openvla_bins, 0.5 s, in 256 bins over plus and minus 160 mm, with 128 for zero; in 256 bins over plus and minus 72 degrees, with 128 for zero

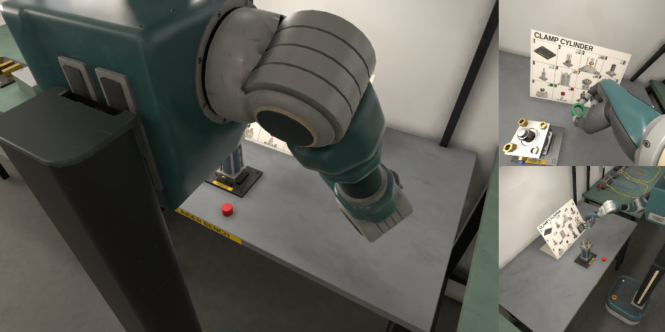R 49 -140 936, -24 50 83, 70 -51 50, 14, tips 15 28 124, 15 68 125, 7 45 63, -10 43 56, -22 41 51. Base. Camera 771, -6 -74 -67

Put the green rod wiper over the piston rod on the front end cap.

52 122 127 127 119 119 0 128 118 131 127 137 131 128 128 128 128 128 128 128 128 128 128 128 128
